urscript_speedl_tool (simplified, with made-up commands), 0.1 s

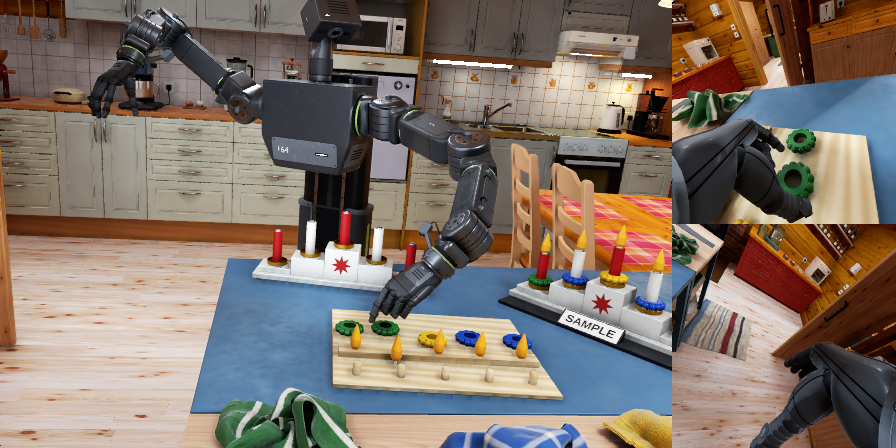R -481 144 1354, 0 100 0, -42 0 -91, 81, tips 13 -10 103, 18 89 104, 3 90 105, -11 90 102, -24 88 86. L 124 434 994, -27 91 30, 74 0 67, 42, tips 13 -2 105, 13 -77 106, 5 -36 62, -8 -34 55, -18 -32 50. Base. Camera 480, 2 26 96, 100 -7 0

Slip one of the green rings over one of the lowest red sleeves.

right: speedl(in_tool([0.000, 0.000, 0.000, 0.00, 0.00, 0.00]), a=5)
right: rq_move(0)
right: set_thumb([0.000, 0.000, 0.000])
right: set_index([0.000, 0.000, 0.000])
right: set_middle([0.000, 0.000, 0.000])
right: set_ring([0.000, 0.000, 0.000])
right: set_little([0.000, 0.000, 0.000])
left: speedl(in_tool([-0.032, 0.004, 0.073, 0.00, 0.00, 0.00]), a=5)
left: rq_move(120)
left: set_thumb([0.000, 0.000, 0.000])
left: set_index([0.000, 0.000, 0.000])
left: set_middle([0.000, 0.000, 0.000])
left: set_ring([0.000, 0.000, 0.000])
left: set_little([0.000, 0.000, 0.000])
set_base([0.000, 0.000, 0.00])
